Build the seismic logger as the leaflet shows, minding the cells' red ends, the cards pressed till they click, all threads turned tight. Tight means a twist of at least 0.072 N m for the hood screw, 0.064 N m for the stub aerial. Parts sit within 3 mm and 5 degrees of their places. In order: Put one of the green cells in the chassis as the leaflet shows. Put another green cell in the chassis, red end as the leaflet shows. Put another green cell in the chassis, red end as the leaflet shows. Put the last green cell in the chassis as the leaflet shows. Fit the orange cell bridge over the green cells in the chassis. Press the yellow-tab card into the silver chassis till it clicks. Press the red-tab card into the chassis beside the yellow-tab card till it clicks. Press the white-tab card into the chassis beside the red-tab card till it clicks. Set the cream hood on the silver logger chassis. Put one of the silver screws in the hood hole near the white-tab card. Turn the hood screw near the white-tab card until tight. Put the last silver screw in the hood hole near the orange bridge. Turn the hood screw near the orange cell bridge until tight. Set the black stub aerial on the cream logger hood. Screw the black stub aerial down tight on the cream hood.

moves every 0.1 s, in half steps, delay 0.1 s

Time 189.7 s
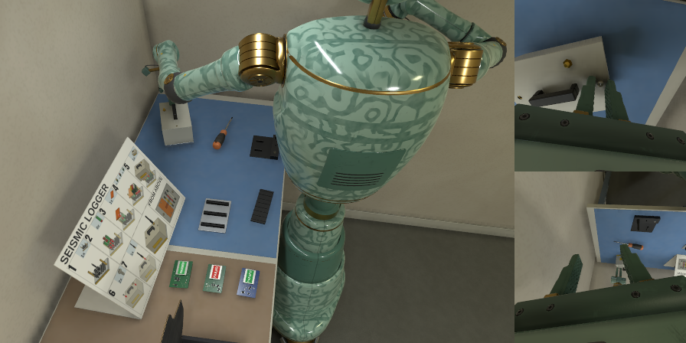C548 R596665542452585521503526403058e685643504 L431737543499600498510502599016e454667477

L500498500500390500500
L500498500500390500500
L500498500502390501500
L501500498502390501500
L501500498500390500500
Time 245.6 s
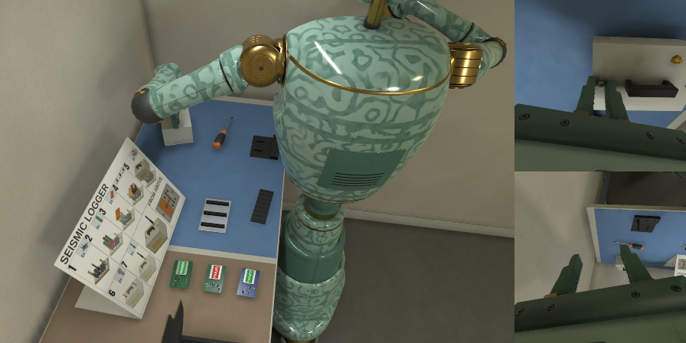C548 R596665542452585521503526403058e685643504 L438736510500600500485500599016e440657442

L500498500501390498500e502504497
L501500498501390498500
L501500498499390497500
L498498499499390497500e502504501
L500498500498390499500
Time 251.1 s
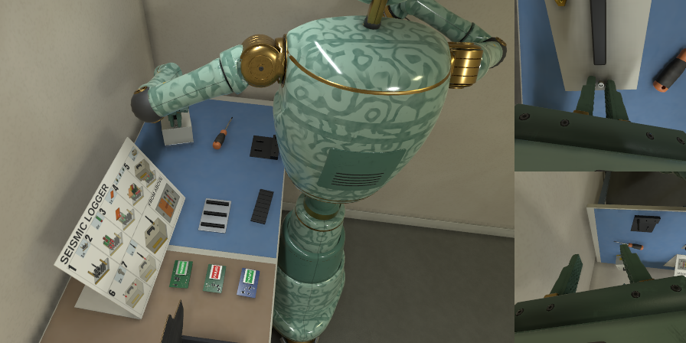C548 R596665542452585521503526403058e685643504 L438736510500600500600500506016e440656443

L500500500501390498500
L500498500498390499500
L500498500498390499500e503506499
L500500500501390498500
L501500498501390498500
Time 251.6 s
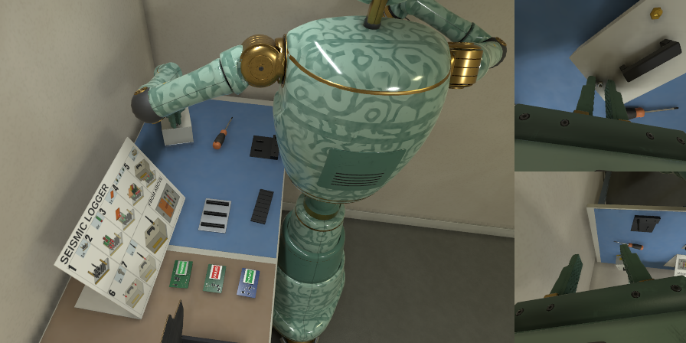C548 R596665542452585521503526403058e685643504 L438736511500600500546500589016e440657442

L500498500499390497500
L500500500499390497500e503508502
L500500500499390497500
L501500498499390497500
L501498498500390500500e503504499
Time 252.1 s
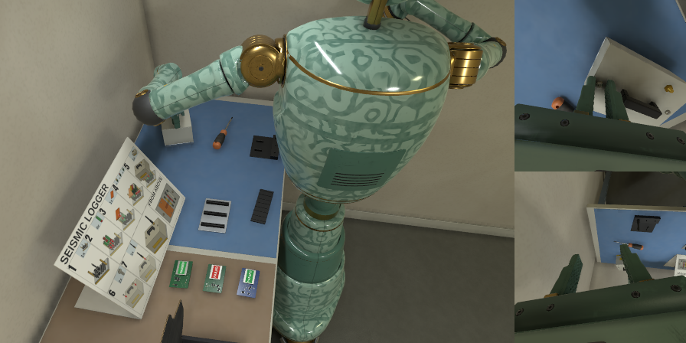C548 R596665542452585521503526403058e685643504 L438737511500600500446500584016e441658442

L500498500500390500500
L500500500499390497500
L500500500499390497500e503506499
L500500500501390498500
L500500500501388498500
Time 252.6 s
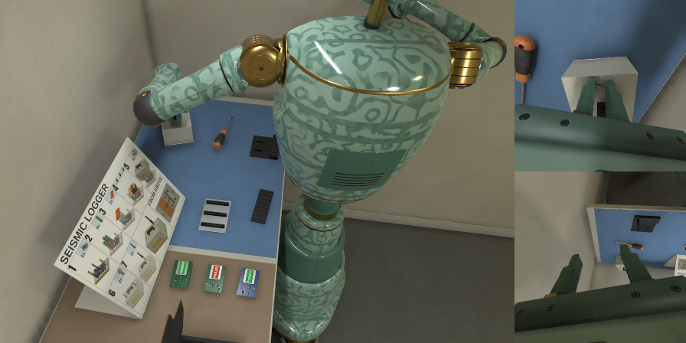C548 R596665542452585521503526403058e685643504 L438736511500600500400500496016e441659442

L501498498499390497500e503504499
L501498498499392497500
L500500500501390498500
L500500500501390498500e503506499
L500498500499390497500
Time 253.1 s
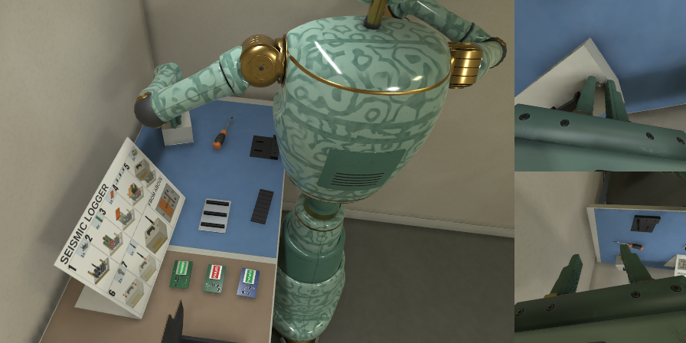C548 R596665542452585521503526403058e685643504 L438737511500600501454500411016e442660441

L500498500499390497500
L500500500501390498500e504508497
L500500500500396500500
L501500498498436499500
hold
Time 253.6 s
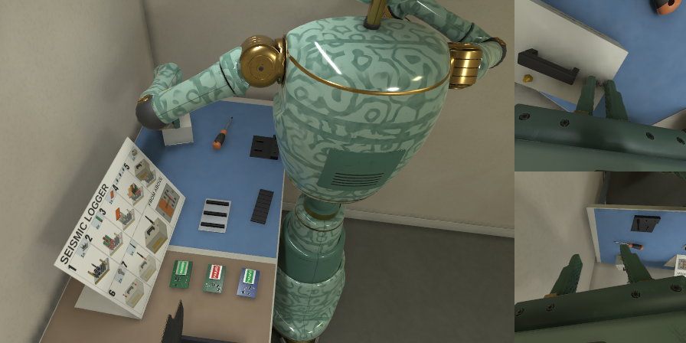C548 R596665542452585521503526403058e685643505 L438737511500600500552501415016e442661441

L500500500500498500500
L500498500
L501498498500500500484
hold
hold
L500500500
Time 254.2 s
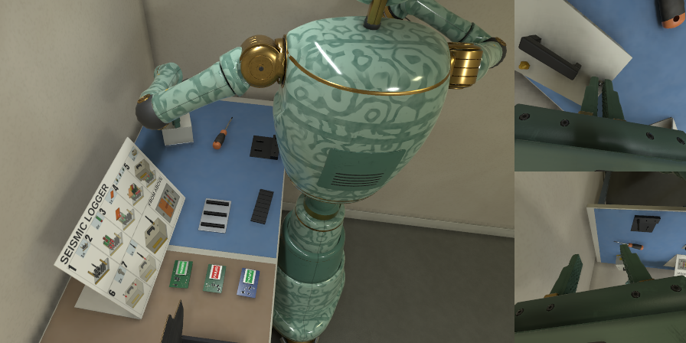C548 R596665542452585521503526403058e685643505 L438736510500600500560500420008e442661441

L500500500502508501500
L500500500502546501500
L500500500500588500500
L500500500499606502500e500500500
L500500500501608503500
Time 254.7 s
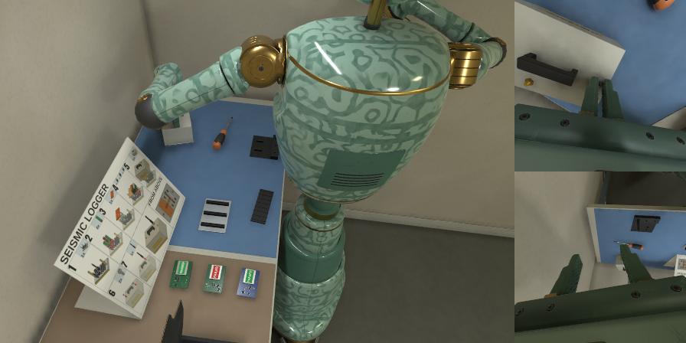C548 R596665542452585521503526403058e685643505 L438736510500600500529500404008e442660441

L500500500501610503500
L501500498499610502500
L501500498499612502500e500498500
L501500498499610502500
L501500498501610503500
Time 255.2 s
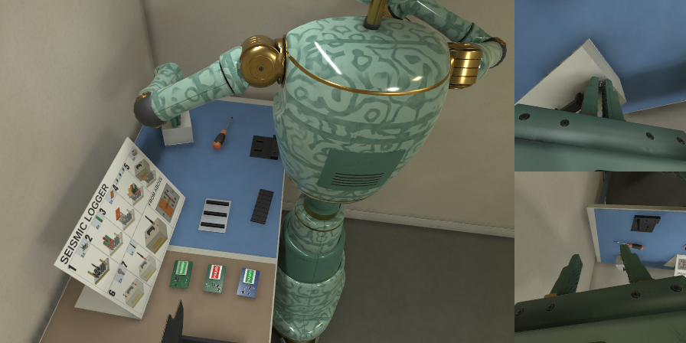C548 R596665542452585521503526403058e685643504 L438736511500600501432500427008e442659441

L499500497501610503500
L499500497499610502500e499500502
L499500497498610503500
L499500497500610504500
L499500497501610503500
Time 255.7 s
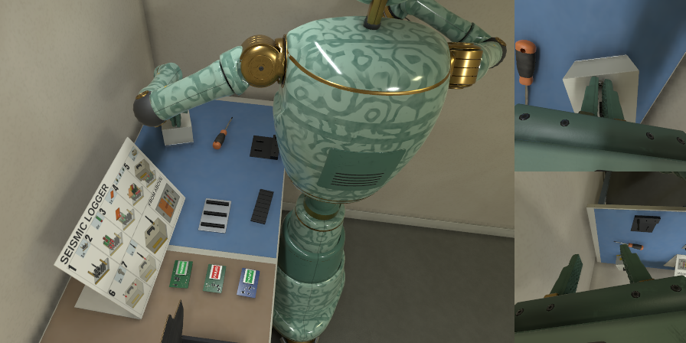C548 R596665542452585521503526403058e685643504 L438736511500600501402500522008e441659442

L499500497499610502500e500500500
L498500499499610502500
L498500499501610503500
L498500499501610503500
L497500498500610504500e500500500
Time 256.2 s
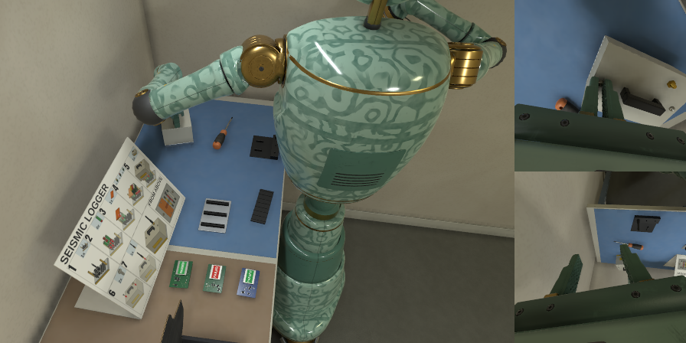C548 R596665542452585521503526403058e685643505 L439737511501600501470500595008e440658442

L498500499501610503500
L498500499501610503500
L498500499501610503500
L498500499501612503500e500500500
L498500499501610503500
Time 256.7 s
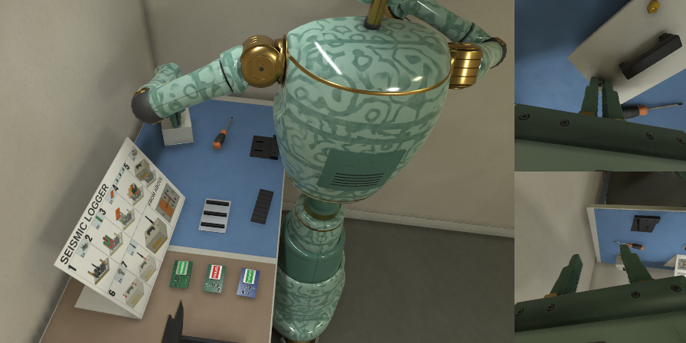C548 R596665542452585521503526403058e685643505 L438737510500600500567500574008e440657442

L497500501501610503500
L497500501501602503510
L498500499501564503508
L500500500500522500500
hold
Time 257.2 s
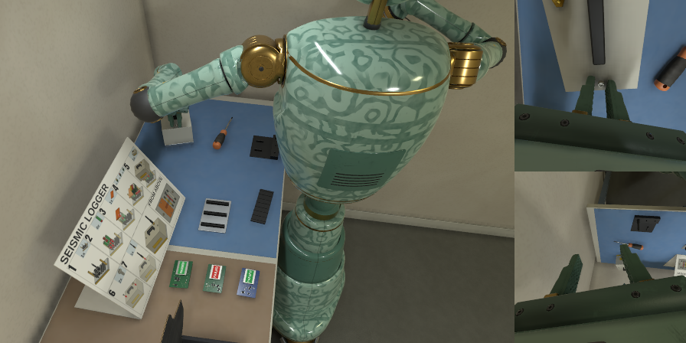C548 R596665542452585521503526403058e685643505 L438737510500600500600500493016e440656443

L502498501500492500500
L500498500500454500500e504506497
L500500500501412498500
L501500498499392497500
L501498498499390497500e502504497
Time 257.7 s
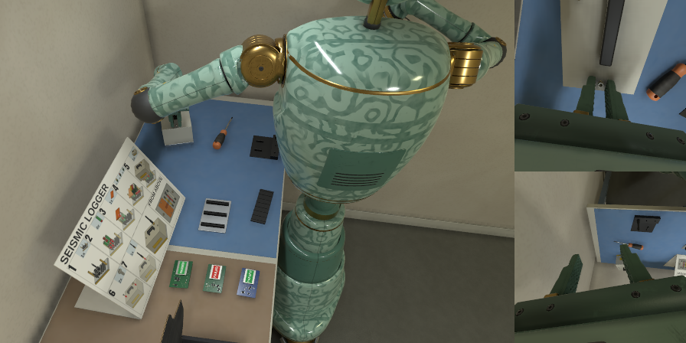C548 R596665542452585521503526403058e685643504 L438737511500600501597500526016e440656442

L500498500500390500500
L500500500498390499500
L500500500499390497500
L500500500501390498500e504506497
L501500498501388498500
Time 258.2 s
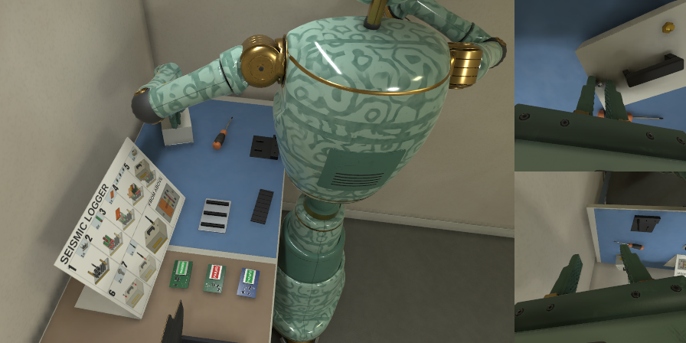C548 R596665542452585521503526403058e685643504 L438737511500600500527500596016e440657442

L501498498499390497500
L500498500498390499500e502504501
L500500500498390499500
L500500500501390498500
L500498500501390498500e502504497
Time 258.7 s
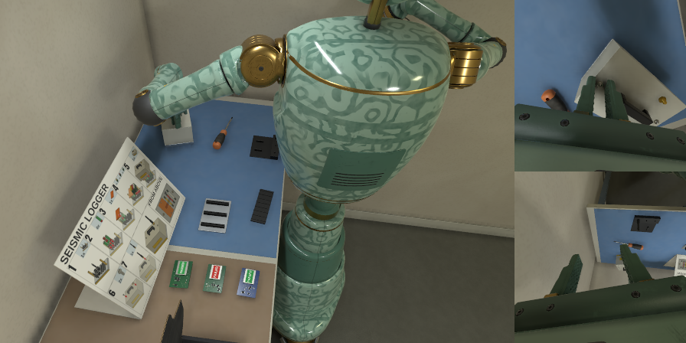C548 R596665542452585521503526403058e685643504 L438737510500600500430500571016e441658442

L501498498499390497500
L501500498499390497500
L500500500499390497500e503506499
L500500500501390498500
L500500500501390498500
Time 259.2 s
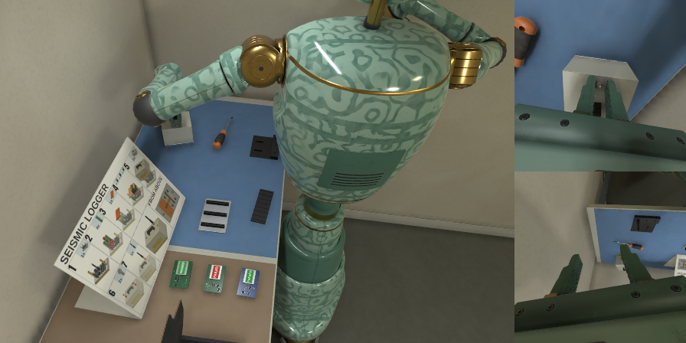C548 R596665542452585521503526403058e685643505 L438737510500600500403500475016e441659442

L498498499499388497500e504506500
L500500500499390497500
L500500500499392497500
L500500500501390498500
L500498500500390500500e504506497
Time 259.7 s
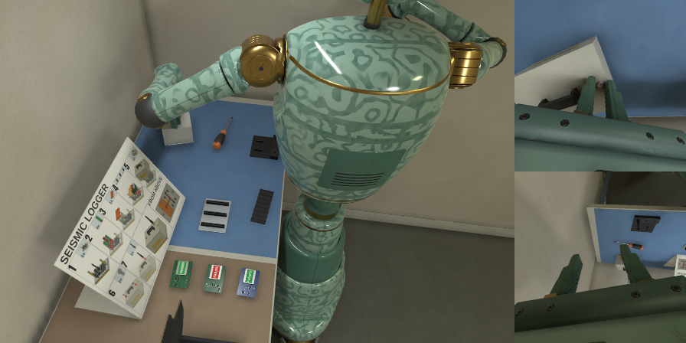C548 R596665542452585521503526403058e685643504 L438737510500600500473500404016e442660441

L501498498498388499500
L501498498499398497500
L500500500501436498500
hold
hold
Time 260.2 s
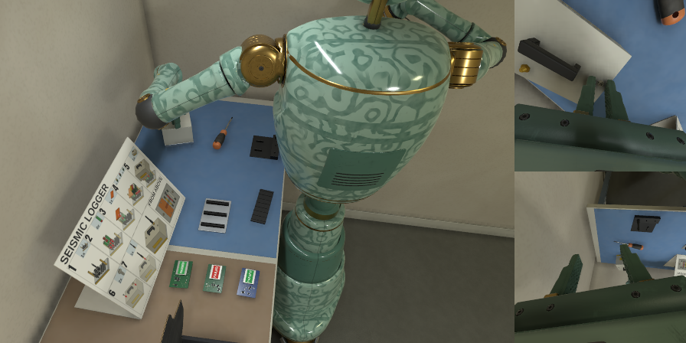C548 R596665542452585521503526403058e685643504 L438737510500600500559500419016e442661441

L501498498500500500500
hold
hold
L500500500500500500484
hold
hold
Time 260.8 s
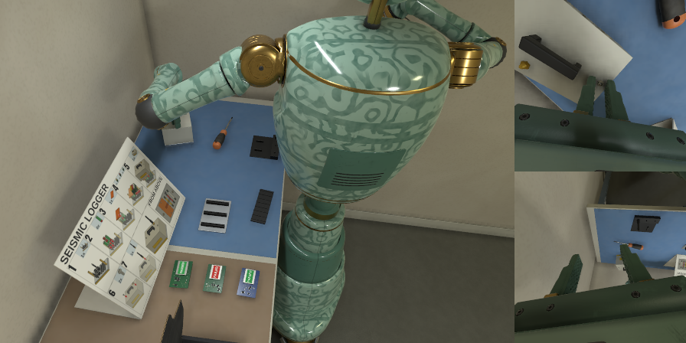C548 R596665542452585521503526403058e685643504 L438737510500600500560500420012e442661441

L500500500
L500502500500508500500
L500502500500548500500e503506499
L500502500501588503500
L500502500501606503500
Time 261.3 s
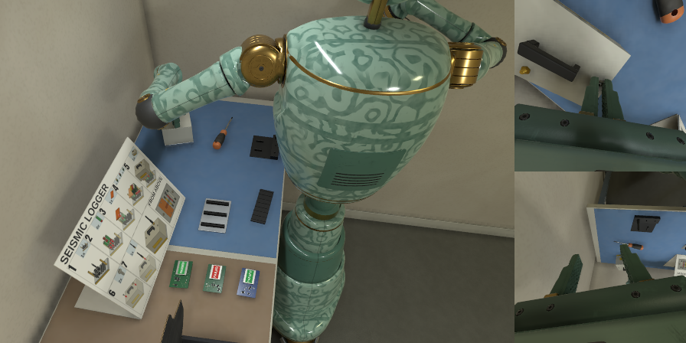C548 R596665542452585521503526403058e685643504 L438736510500600500548500412008e442661441

L500502500501610503500
L501502498499612502500e500500500
L501502498499612502500
L501502498499610502500
L501502498499610502500
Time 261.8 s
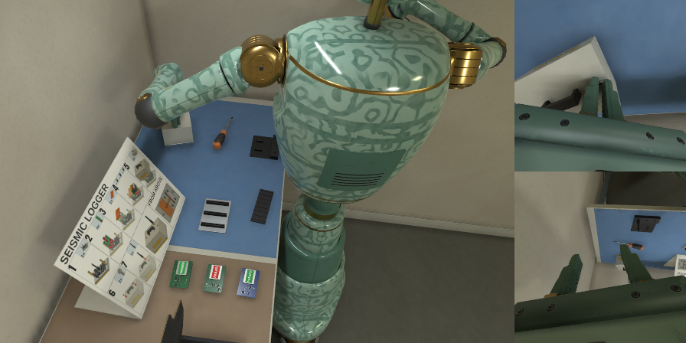C548 R596665542452585521503526403058e685643504 L438736511500600500449500414008e442660441

L501502498499610502500e500500500
L499502497499610502500
L499502497499612502500
L499502497499610502500
L499502497501610503500e500500500
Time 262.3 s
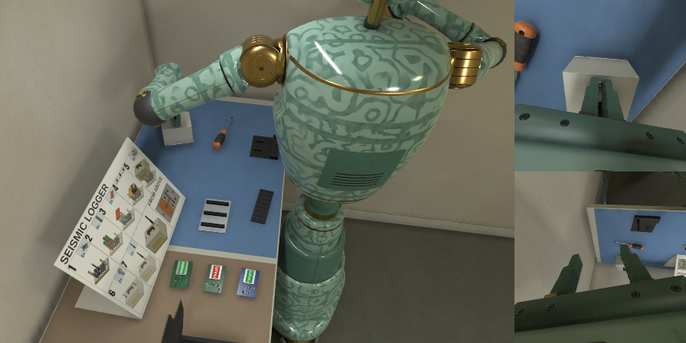C548 R596665542452585521503526403058e685643504 L438736511500600500400500501008e441659442

L499502497501610503500
L499502497501610503500
L499502497499610502500e499500502
L497502498498610503500
L497502498501610503500
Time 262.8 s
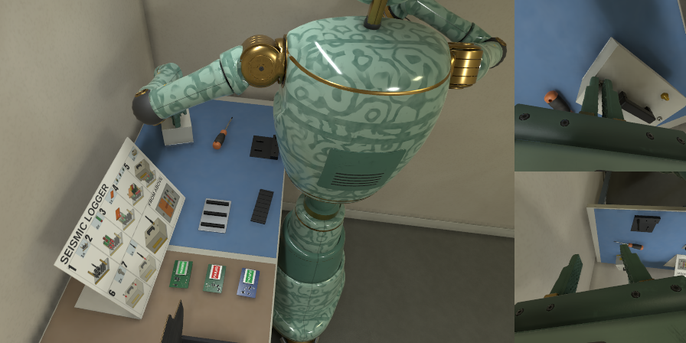C548 R596665542452585521503526403058e685643505 L439737511501600501451500587008e441658442

L497502498501610503500
L497502498501610503500e501500498
L498502499501610503500
L498502499501610503500
L498502499501612503500
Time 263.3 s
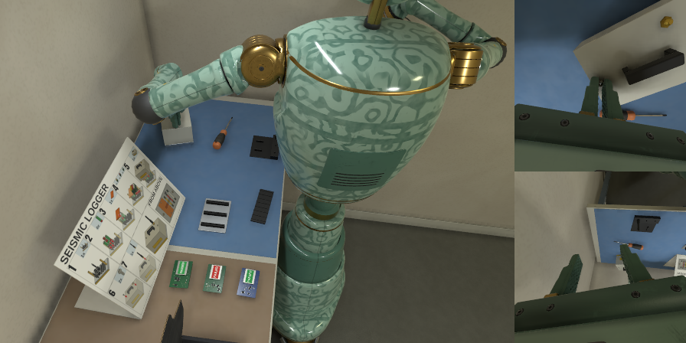C548 R596665542452585521503526403058e685643504 L439737510500600500550500586008e440657442

L497502501501610503500e501502498
L497502501501610503500
L497502501501602503510
L497502501501564503509
L500502500500524500500
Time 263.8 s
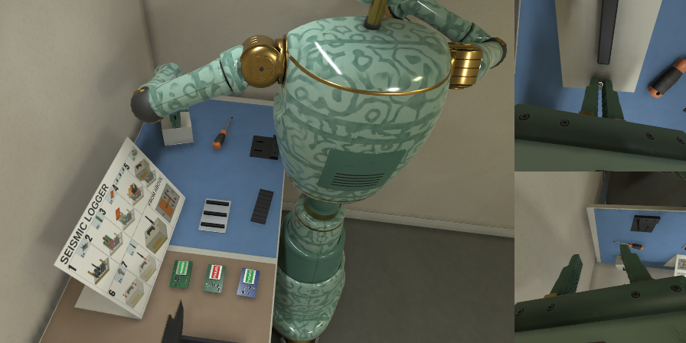C548 R596665542452585521503526403058e685643505 L438737510500600500600500502017e440656443

hold
L500498500500492500500
L500498500500452500500e504506497
L500498500501410498500
L501500498501392498500
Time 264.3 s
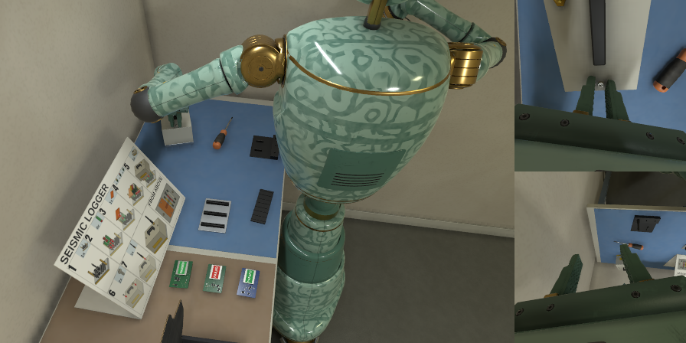C548 R596665542452585521503526403058e685643504 L438737511500600500600500506017e440656443

L500500500499392497500
L500500500499390497500e503506499
L500498500498390499500
L501500498498390499500
L500500500501390498500e504506497
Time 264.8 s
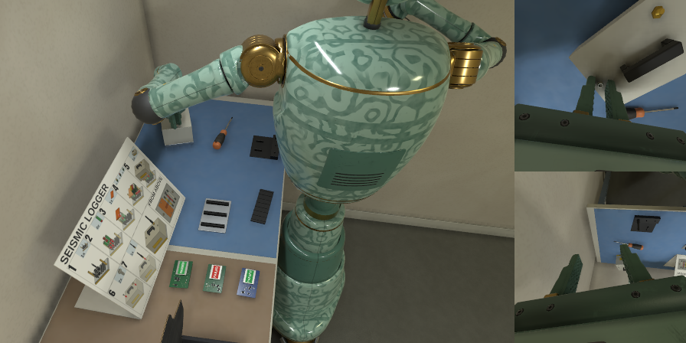C548 R596665542452585521503526403058e685643504 L438737510500600500546500589017e440657442

L501500498501390498500
L501498498499388497500
L500498500499388497500e502504501
L499500502498390499500
L500500500498392499500
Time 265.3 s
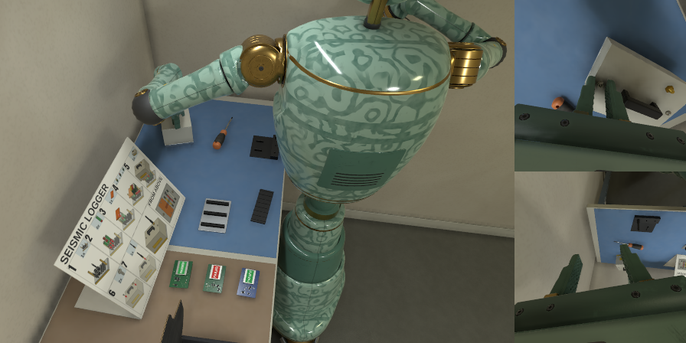C548 R596665542452585521503526403058e685643504 L438737510500600501445500584017e441658442

L501498498501390498500e502506497
L499500497501390498500
L498500499499390497500
L500498500499390497500
L502500501499390497500e504506497
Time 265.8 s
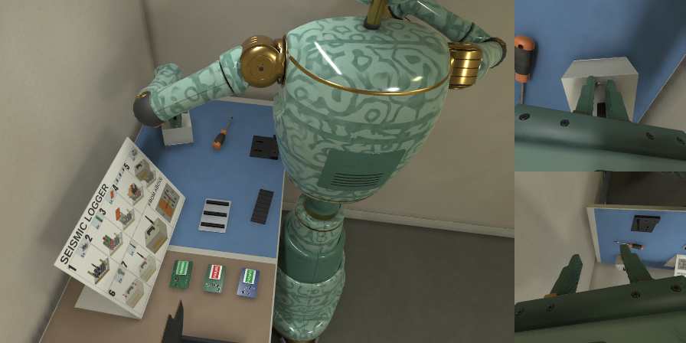C548 R596665542452585521503526403058e685643505 L438737510500600500400500495017e441659442

L500500500501390498500
L500498500501390498500
L501498498499390497500e504506497
L501500498499390497500
L500500500498388499500
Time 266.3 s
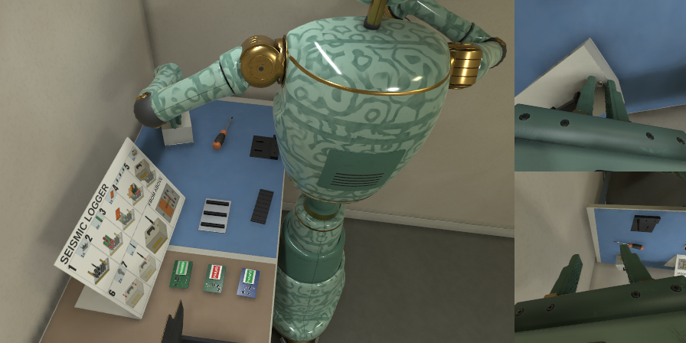C548 R596665542452585521503526403058e685643505 L438737510500600501454501411017e442660441

L500500500498390499500e504506500
L500500500501390498500
L500500500501396498500
L500498500501436498500
L500498500500478500500
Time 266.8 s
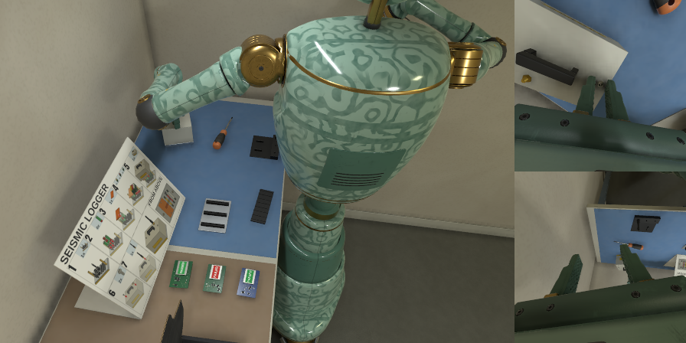C548 R596665542452585521503526403058e685643504 L438737510500600500552500415017e442661441

hold
hold
L501500498500502500484
hold
hold
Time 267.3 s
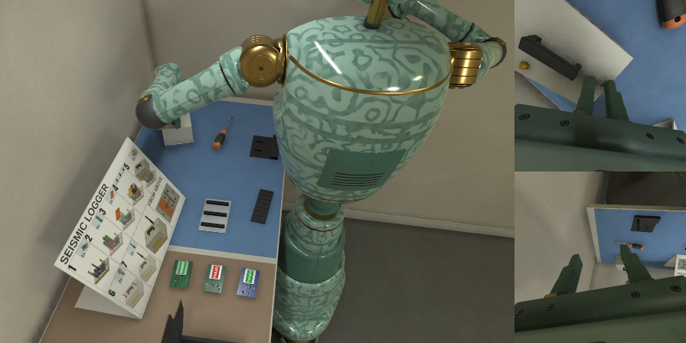C548 R596665542452585521503526403058e685643504 L438737510500600500560500420008e442661441

hold
L500500500500508500500
L500500500500546500500e501504498
L500500500502586501500
L501500498501606503500
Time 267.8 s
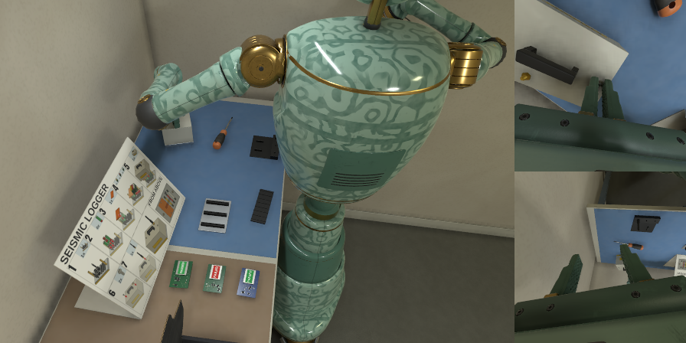C548 R596665542452585521503526403058e685643504 L438737510500600500539500408008e442661441

L501500498501610503500
L501500498499610502500e499498502
L501500498499610502500
L501498498499610502500
L501498498499612502500
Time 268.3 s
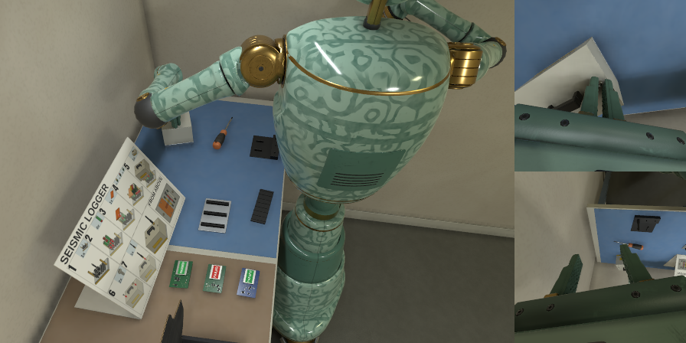C548 R596665542452585521503526403058e685643505 L438737511500600501441501419008e442660441

L501498498499610502500e500498500
L501498498501610503500
L499498497501610503500
L499498497501610503500
L499498497498610503500e499498502
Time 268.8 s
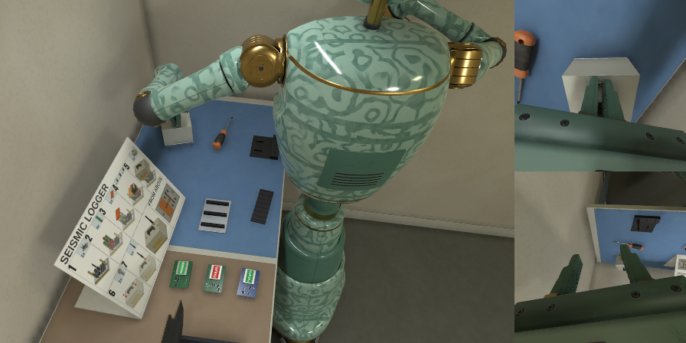C548 R596665542452585521503526403058e685643504 L438737511500600501401500511008e441659442

L499498497498610503500
L499498497501610503500
L499498497501610503500
L499498497501610503500e499498497
L499498497501612503500
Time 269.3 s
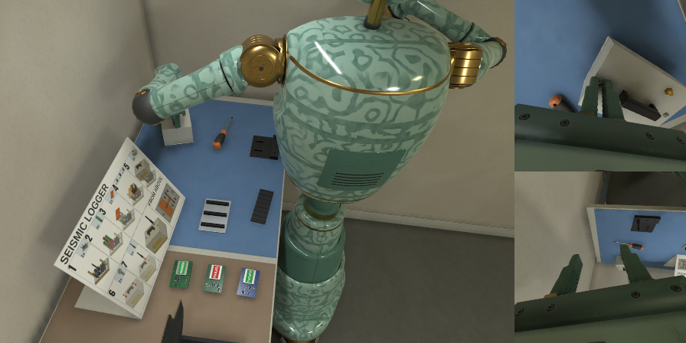C548 R596665542452585521503526403058e685643504 L439737511500600500460500592008e441657442

L498498499501612503500
L498498499501610503500
L498498499501610503500e500500500
L498498499501610503500
L498498499501610503500
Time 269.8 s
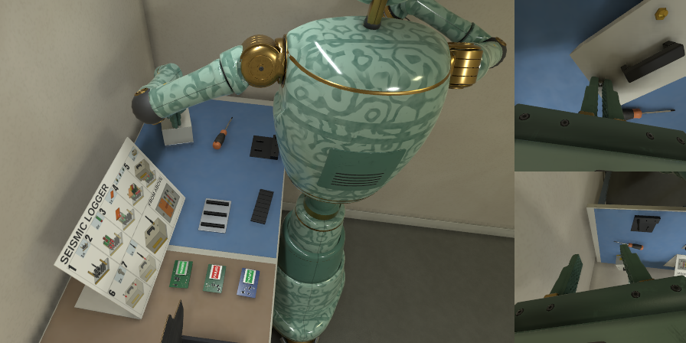C548 R596665542452585521503526403058e685643504 L439737510500600500559500580008e440657442

L498498499501610503500
L498498499501610503500e499498497
L498498499501604503510
L500498500502564501508
L500500500500516500500
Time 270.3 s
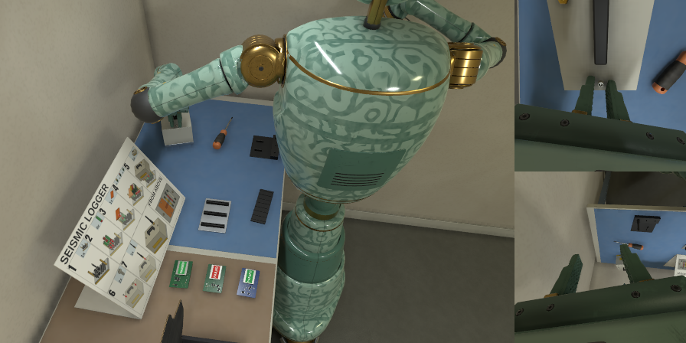C548 R596665542452585521503526403058e685643504 L438737510500600500600500495018e440656442

L500500500500462500500
L500500500501420498500
L501498498499404497500e503506499
L501498498499402497500
L500500500500402500500
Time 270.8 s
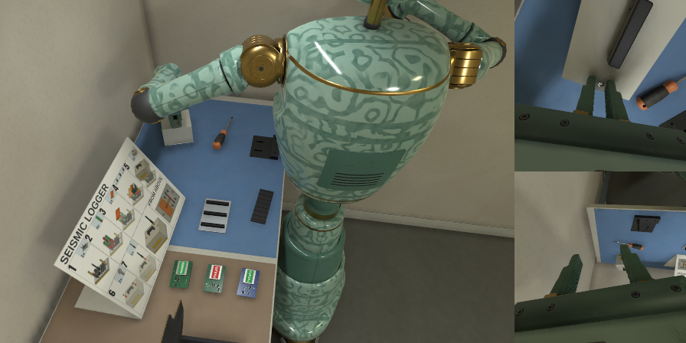C548 R596665542452585521503526403058e685643504 L438737510500600500588500548016e440656442

L500500500500402500500
L500500500499402497500e503506499
L500500500499402497500
L500498500501402498500
L503498499500402500500e503504499
